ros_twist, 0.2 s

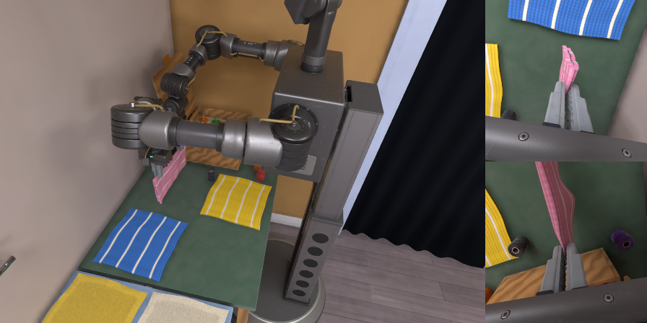R 516 -76 175, 0 1 -100, 100 -8 0, 4. L 529 104 175, 1 0 -100, 100 -7 1, 6. Base. Camera 68 837 969, 14 -74 -65, -97 -24 6

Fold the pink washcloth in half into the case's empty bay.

right_twist: {linear: {x: -0.091, y: 0.092, z: 0.083}, angular: {x: 0.00, y: 0.00, z: -0.52}}
right_gripper: {position: 0.001}
left_twist: {linear: {x: 0.003, y: 0.077, z: 0.087}, angular: {x: -0.04, y: 0.02, z: -0.53}}
left_gripper: {position: 0.007}
cmd_vel: {linear: {x: 0.000, y: 0.000}, angular: {z: 0.00}}
